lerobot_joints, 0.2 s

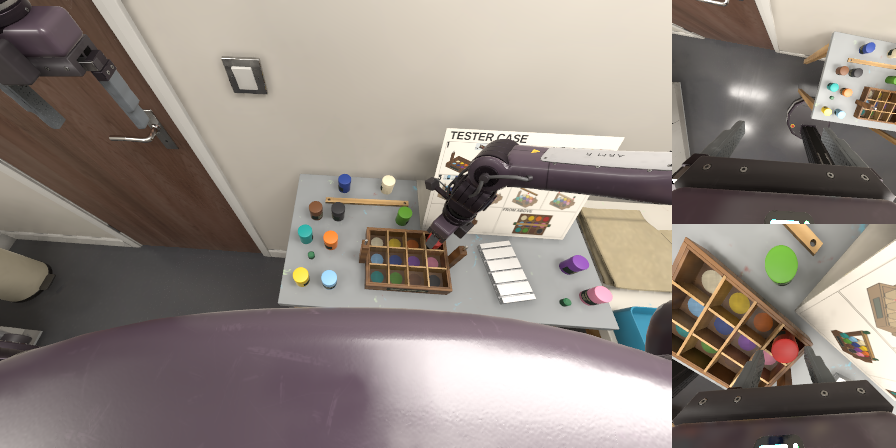R joints 89 54 -122 102 -57 -8 -85, 423 -276 80, 0 0 -100, 66 -75 0, 56. L joints -10 139 22 109 -77 47 129, 421 333 473, 0 0 -100, 0 -100 0, 110. Torso joints 886. Base. Head 0 62. Camera 120 0 727, 47 0 -88, 0 -100 0
{"right_j1.pos": 88.5, "right_j2.pos": 53.6, "right_j3.pos": -122.5, "right_j4.pos": 102.1, "right_j5.pos": -56.9, "right_j6.pos": -7.9, "right_j7.pos": -84.9, "right_grip.pos": 51, "left_j1.pos": -9.5, "left_j2.pos": 139.0, "left_j3.pos": 22.3, "left_j4.pos": 108.6, "left_j5.pos": -77.2, "left_j6.pos": 47.3, "left_j7.pos": 128.6, "left_grip.pos": 100, "t1.pos": 885.8, "forward.pos": 0.0, "left.pos": 0.0, "turn_left.pos": 0.0, "pan.pos": 0.0, "tilt.pos": 62.0}

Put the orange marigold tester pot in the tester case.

{"right_j1.pos": 91.7, "right_j2.pos": 52.4, "right_j3.pos": -119.6, "right_j4.pos": 106.2, "right_j5.pos": -62.5, "right_j6.pos": -7.0, "right_j7.pos": -79.2, "right_grip.pos": 51, "left_j1.pos": -9.6, "left_j2.pos": 139.0, "left_j3.pos": 22.3, "left_j4.pos": 108.4, "left_j5.pos": -77.2, "left_j6.pos": 47.3, "left_j7.pos": 128.5, "left_grip.pos": 100, "t1.pos": 885.7, "forward.pos": -0.1, "left.pos": -0.1, "turn_left.pos": 0.0, "pan.pos": 0.1, "tilt.pos": 62.0}
